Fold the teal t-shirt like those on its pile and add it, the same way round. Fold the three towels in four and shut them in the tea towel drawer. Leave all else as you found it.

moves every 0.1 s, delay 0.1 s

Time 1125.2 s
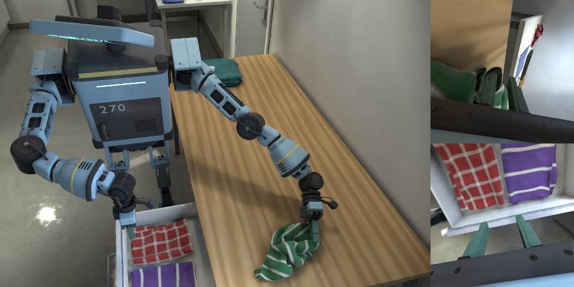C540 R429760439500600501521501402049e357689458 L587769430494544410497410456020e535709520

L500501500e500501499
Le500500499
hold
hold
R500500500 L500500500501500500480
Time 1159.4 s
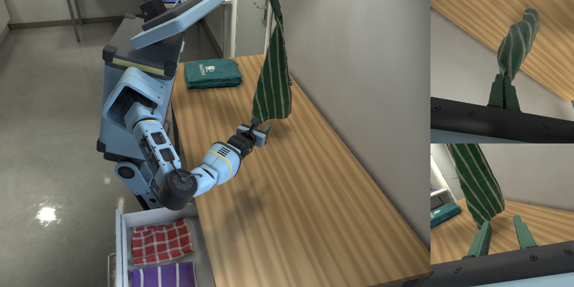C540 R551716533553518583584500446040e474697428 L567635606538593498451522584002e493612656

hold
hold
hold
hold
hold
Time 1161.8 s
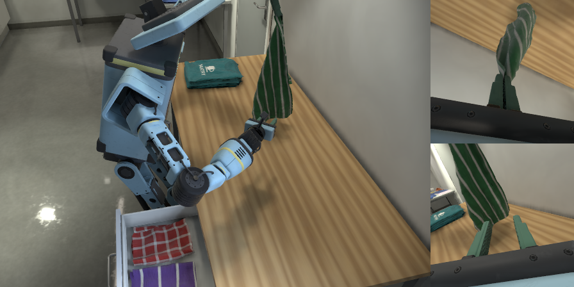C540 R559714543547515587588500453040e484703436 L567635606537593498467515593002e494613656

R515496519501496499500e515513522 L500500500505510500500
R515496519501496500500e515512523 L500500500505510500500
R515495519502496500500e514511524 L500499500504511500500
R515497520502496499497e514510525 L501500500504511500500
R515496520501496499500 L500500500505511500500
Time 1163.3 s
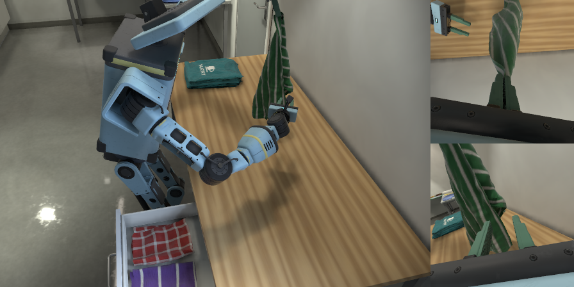C540 R578709567530509595595500469037e502714466 L567635606537593499512497599002e496614656

hold
hold
hold
hold
hold
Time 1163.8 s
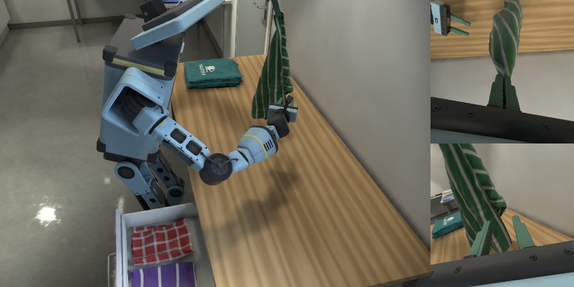C540 R578709567531509595595500469037e502714466 L567635606537593499512496599002e496614656

hold
hold
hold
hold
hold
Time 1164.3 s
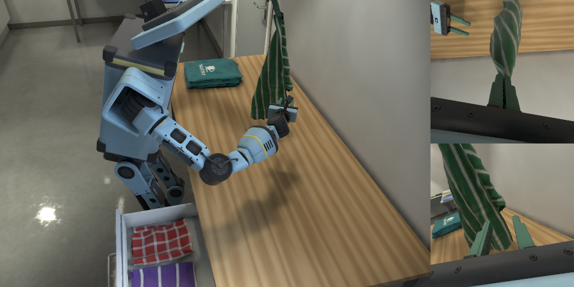C540 R578709567531509595595500469037e502714466 L567635606537593499512496599002e496614656

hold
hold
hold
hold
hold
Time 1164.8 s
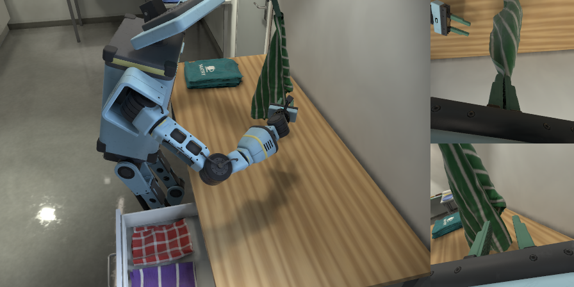C540 R578709567531509595595500469037e502714466 L567635606537593499512496599002e496614656

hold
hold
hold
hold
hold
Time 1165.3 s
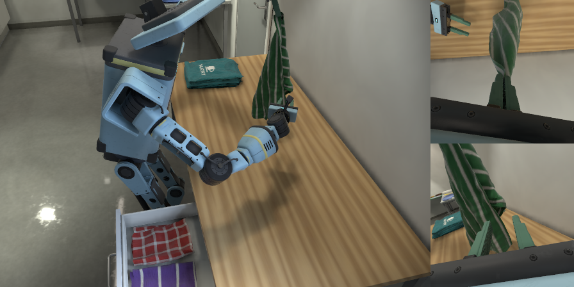C540 R578709567531509595595500469037e502714466 L567635606537593499512496599002e496614656

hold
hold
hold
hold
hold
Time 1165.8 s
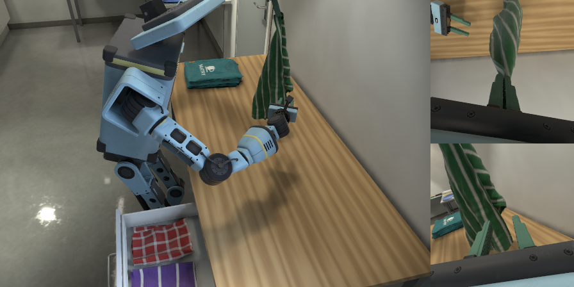C540 R578709567531509595595500469037e502714466 L567635606537593499512496599002e496614656

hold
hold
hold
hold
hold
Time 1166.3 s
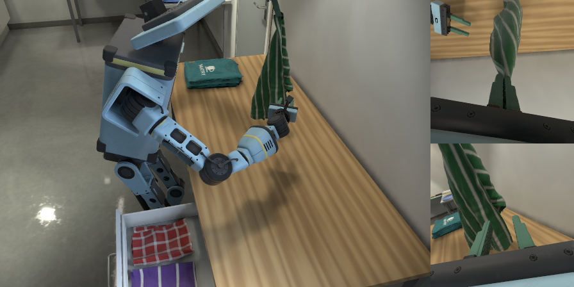C540 R578709567531509595595500469037e502714466 L567635606537593499512496599002e496614656

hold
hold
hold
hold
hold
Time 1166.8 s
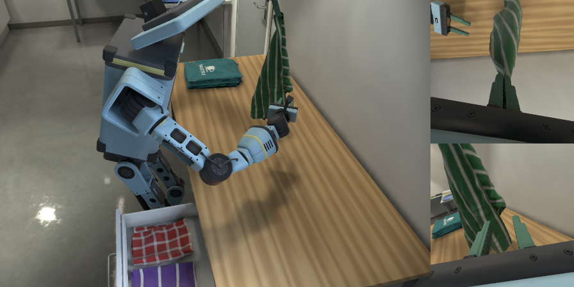C540 R578709567531509595595500469037e502714466 L567635606537593499512496599002e496614656

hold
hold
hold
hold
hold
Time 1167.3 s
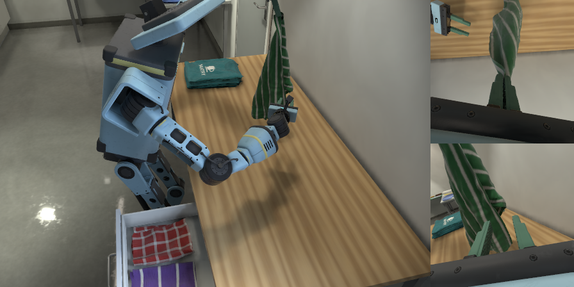C540 R578709567531509595595500469037e502714466 L567635606537593499512496599002e496614656

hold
R499501500 L500500500501502500500
R498502500500499500500 L500500500501504500500
R498503499 L500500500502506500500
R497504498500498500500 L500500500503508500500
R496506498500498500500 L500500500504510499500
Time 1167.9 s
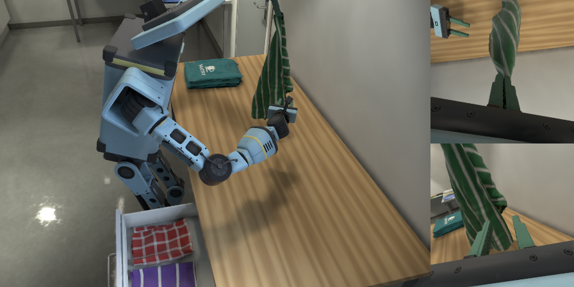C540 R577710566529509595596500470037e502714466 L567635606537593499518494598002e496615657

R495507498500498500500 L500500500505511499500
R493508498500497500500 L499500500505513500500
R493508497500497500500 L499500500506515500500
R493509497500497500500 L500500500506516500500
R493509497500497500500 L500499500506516500500
